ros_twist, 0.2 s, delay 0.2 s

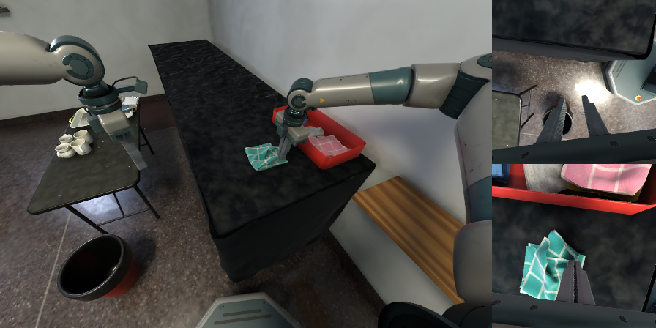R 633 -201 44, 11 4 -99, -94 -33 -12, 2. L 528 264 162, 0 0 -100, -82 -57 0, 34. Base. Head -6 46. Camera 136 -8 524, 69 -7 -72, -10 -100 0

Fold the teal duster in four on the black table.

right_twist: {linear: {x: -0.012, y: -0.005, z: -0.023}, angular: {x: 0.03, y: -0.13, z: -0.08}}
right_gripper: {position: 0.003}
left_twist: {linear: {x: 0.000, y: 0.000, z: 0.000}, angular: {x: 0.00, y: 0.00, z: 0.00}}
left_gripper: {position: 0.034}
cmd_vel: {linear: {x: 0.000, y: 0.000}, angular: {z: 0.00}}
head: {pan: 0.00, tilt: 0.00}
